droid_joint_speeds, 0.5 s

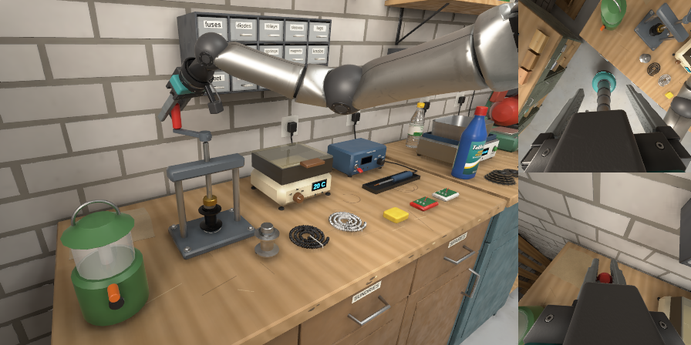R joints 61 37 -34 61 25 -65 32, 665 -409 307, 69 -32 -65, -42 -91 0, 22. L joints 139 0 -116 59 -37 98 -128, 400 -41 524, 0 0 -100, 0 -100 0, 80. Torso joints 421. Camera 265 253 461, 23 -89 -39, -97 -24 0

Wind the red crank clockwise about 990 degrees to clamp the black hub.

[-0.46, 0.51, 0.15, 0.79, 0.09, -0.31, 0.44, 0.88, 0.02, 0.03, 0.00, 0.04, 0.00, 0.00, 0.00, 0.00, -0.003]
